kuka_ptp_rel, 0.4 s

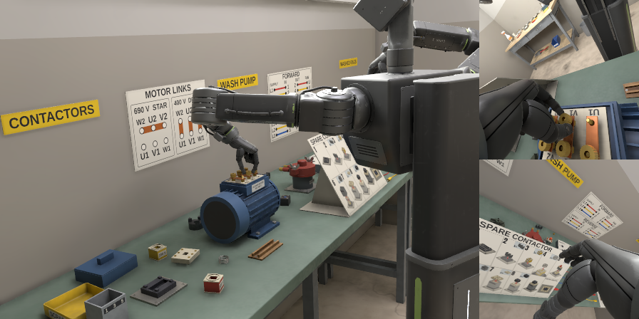R joints 170 73 -133 134 -83 81 -124, 384 -265 431, 0 0 -100, 100 0 0, 81, tips 13 -10 103, 18 89 104, 3 90 105, -11 90 102, -24 88 86. L joints 99 51 -112 88 135 -74 -94, 478 217 202, 1 0 -100, 48 88 0, 8, tips 14 -25 105, 13 -53 105, 5 -37 53, -9 -36 47, -19 -35 42. Torso joints 767. Base. Camera -809 971 599, 85 -48 -23, -50 -86 -7

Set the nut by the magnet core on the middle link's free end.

R: PTP_REL {A1 -0.17, A2 0.00, A3 -0.12, A4 -0.13, A5 -0.15, A6 -0.15, A7 -0.11}
L: PTP_REL {A1 10.07, A2 10.29, A3 -10.91, A4 19.23, A5 -23.23, A6 29.03, A7 55.82}
L: GRIP(10.3)
L: SET_thumb({thumb_x -0.3, thumb_y 3.1, thumb_z -0.7})
L: SET_index({index_x -0.8, index_y -1.2, index_z 0.3})
